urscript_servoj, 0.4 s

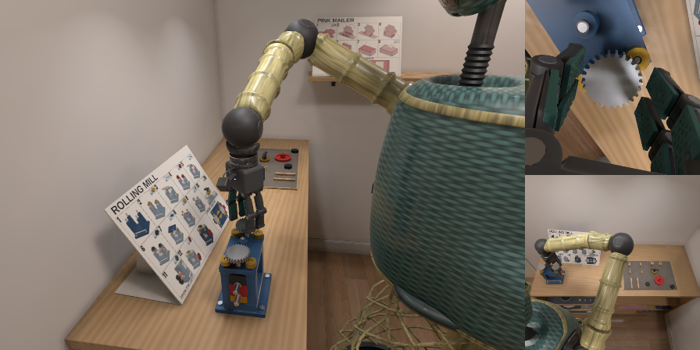R joints 118 -2 79 112 113 70 34, 432 277 202, 0 0 -100, 95 -30 0, 58. Torso joints 655. Base. Camera 43 771 624, 51 -74 -44, -83 -56 -1
servoj([2.0571, -0.0361, 1.3714, 1.9531, 1.9666, 1.2130, 0.5979])
rq_move(123)
set_torso([0.655])
set_base([0.000, 0.000, 0.0000])

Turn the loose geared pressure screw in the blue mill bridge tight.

servoj([1.9540, -0.0182, 1.4466, 1.9567, 1.8849, 1.3139, -0.2216])
rq_move(124)
